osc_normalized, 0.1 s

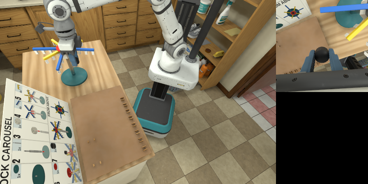R 481 -423 1152, 0 0 -100, -92 -39 0, 31. Base. Camera 892 -51 1605, -60 -10 -80, -28 96 9

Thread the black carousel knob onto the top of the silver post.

[-0.103, -0.102, 0.004, 0.002, -0.002, -0.033, 1.00, 0.000, 0.000, 0.000]
